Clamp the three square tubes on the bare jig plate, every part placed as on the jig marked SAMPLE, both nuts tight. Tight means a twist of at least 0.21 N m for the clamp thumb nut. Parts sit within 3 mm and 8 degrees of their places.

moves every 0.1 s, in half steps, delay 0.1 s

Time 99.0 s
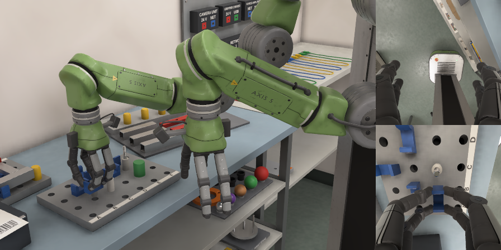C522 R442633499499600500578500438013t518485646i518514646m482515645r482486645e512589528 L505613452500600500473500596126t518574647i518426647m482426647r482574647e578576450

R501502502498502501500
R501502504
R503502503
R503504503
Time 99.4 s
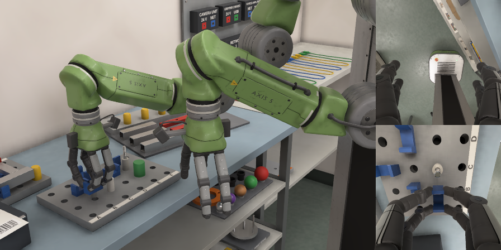C522 R442634499499600499578500437013t518485646i518514646m482515645r482486645e512589528 L505613452500600500473500596126t518574647i518426647m482426647r482574647e578576450

R502508501
R502512499
R502518499
R502524501
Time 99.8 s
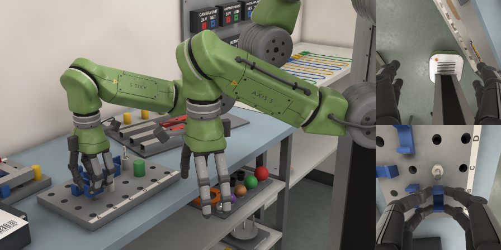C522 R442637499500600499578500437013t518485646i518514646m482515645r482486645e512590528 L505613452500600500473500596126t518574647i518426647m482426647r482574647e578576450

R501516502
hold
hold
Rt500524488i500465480m500468482r500533481
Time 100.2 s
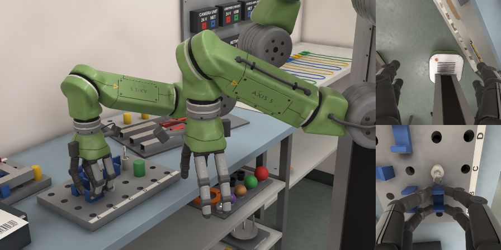C522 R442639500499600499578500437013t518485646i518514646m482515645r482486645e512591528 L505613452500600500473500596126t518574647i518426647m482426647r482574647e578576450

Rt500508497i500487495m500488496r500512495
Rt500499500i500500501m500500501r500500501
Rt500499500i500501500m500501500r500499500
R502500501t500498500i500501500m500501500r500499500
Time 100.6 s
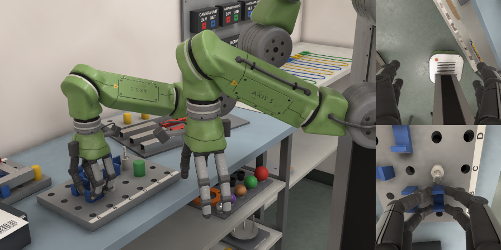C522 R442639500499600499578500437018t518483646i518517647m482517646r482484646e512591528 L505613452500600500473500596126t518574647i518426647m482426647r482574647e578576450

Rt500498500i500501499m500501499r500498499
Rt500497499i500502499m500502499r500498499
Rr500498499
Rt500499500r500498500
Rt500501500m500499500
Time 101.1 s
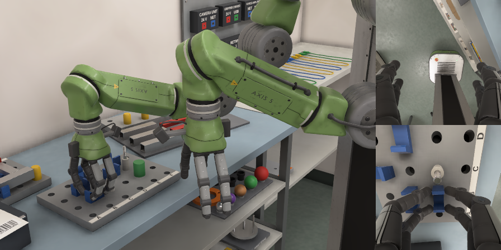C522 R442639500499600499578500437022t518480645i518519646m482519645r482482645e513591528 L505613452500600500473500596126t518574647i518426647m482426647r482574647e578576450

R502496499m500499500
R502482499
R501466502t500499501i500502501m500501501r500499501
R501448502t500498501m500502501r500498501
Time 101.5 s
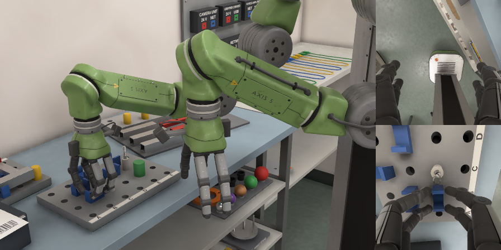C522 R442637499499600499578500437022t518481645i518519646m482518645r482481645e512590528 L505613452500600500473500596126t518574647i518426647m482426647r482574647e578576450

R504438507500504500500m500502501
R508438531500512500500i500501500m500502500
R512444561500520500500t500499500
R518456588499528498500m500501500r500499500
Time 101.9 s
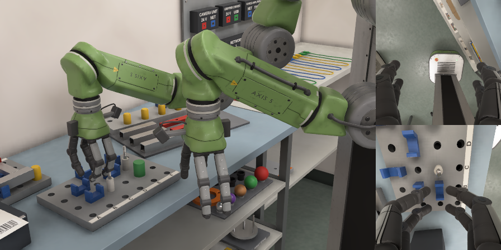C522 R442624504498600499574501433025t518480646i518521647m482521646r482479646e513586531 L505613452500600500473500596126t518574647i518426647m482426647r482574647e578576450

R523470608501536498500
R524484618501538498500
R524492620501540498500
R524496620501540498500
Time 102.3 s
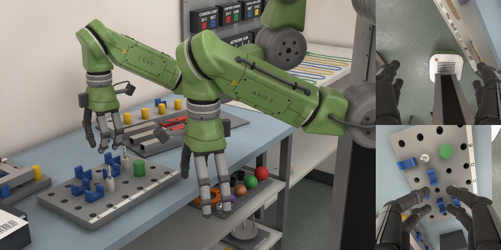C522 R447619527498600499555500416026t518479646i518521647m482521646r482479646e519585540 L505613452500600500473500596126t518574647i518426647m482426647r482574647e578576450

R524498620501540498500
R524500620502540499500
R525502622502542499500
R525500622501542498500
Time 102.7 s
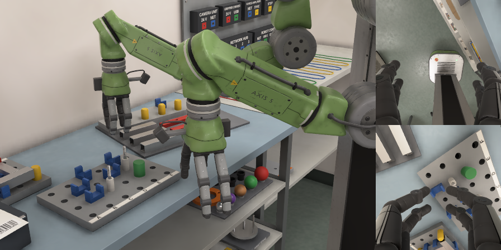C522 R452618552498600499528500404026t518479646i518521647m482521646r482479646e525585549 L505613452500600500473500596126t518574647i518426647m482426647r482574647e577576450

R525500622501540498500
R524500620502540499500
R524500620502540499500
R524500620502540499500
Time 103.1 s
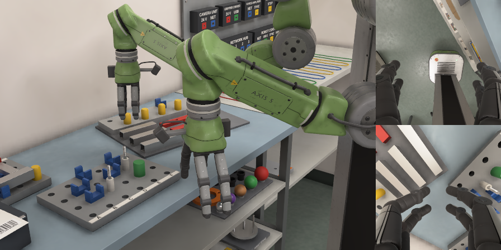C522 R457618578499600499498499400026t518479646i518521647m482521646r482479646e525584557 L505613452500600500473500596126t518574647i518426647m482426647r482574647e577576450

R526500617502540499500
R526498617502540499500
R524498620502540499500
R524500620502540499500
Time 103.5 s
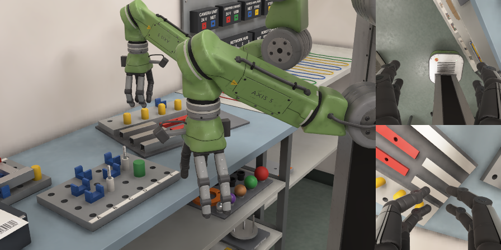C522 R462618604499600499468499405026t518479646i518521647m482521646r482479646e523584567 L505613452500600500473500596126t518574647i518426647m482426647r482574647e577576450

R526502617502540499500
R526504617502540499500
R524508618504540499500
R523514614504538499500
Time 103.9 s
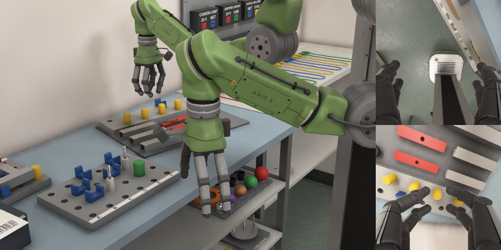C522 R467620629500600499442499419026t518479646i518521647m482521646r482479646e519583581 L505613452500600500473500596126t518574647i518426647m482426647r482574647e577576450

R522522604502536501500
R519532586502530501500
R516540566502524501500
R510542539502514501500
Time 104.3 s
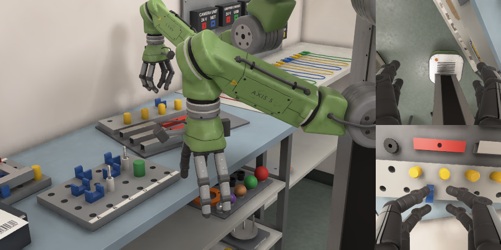C522 R471626650501600499424500435026t518479646i518521647m482521646r482479646e518581593 L505613452500600500473500596126t518574647i518426647m482426647r482574647e577576450

R504540515502506501500
R501524504
R501508498
R501498498502500501500
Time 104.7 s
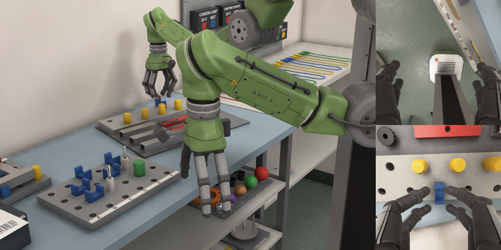C522 R472633654500600500421500439026t518479646i518521647m482521646r482479646e518582594 L505613452500600500473500596126t518574647i518426647m482426647r482574647e577576450

hold
Rt500498500i500502500m500502500r500498500
R501506498
R501514496i500502500
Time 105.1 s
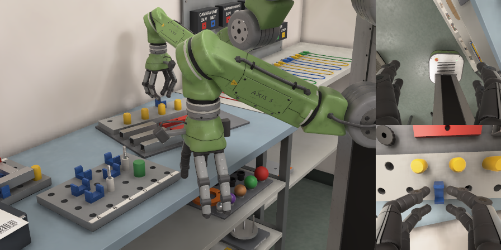C522 R472633654500600500421500439028t518478646i518522647m482522646r482478646e518582593 L505613452500600500473500596126t518574647i518426647m482426647r482574647e577576450

R501518496
R501518498
R504514499
R504508499
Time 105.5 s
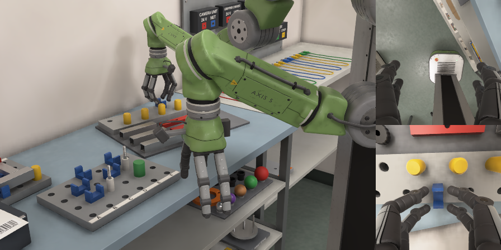C522 R472637654500600500421500439030t518477646i518523647m482523646r482477646e519583593 L505613452500600500473500596126t518574647i518426647m482426647r482574647e577576450

hold
hold
hold
Rt500504500i500495500m500496500r500504500
hold
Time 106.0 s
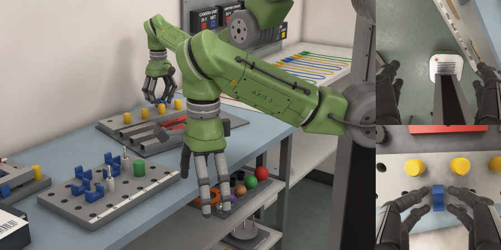C522 R472638654500600500421500439029t518478646i518523647m482523646r482477646e519583593 L505613452500600500473500596126t518574647i518426647m482426647r482574647e577576450

Rt500504500i500495500m500496500r500504500
Rt500504500i500495500m500496500r500504500
Rt500504500i500495500m500496500r500504500
Rt500504500i500495500m500496500r500504500
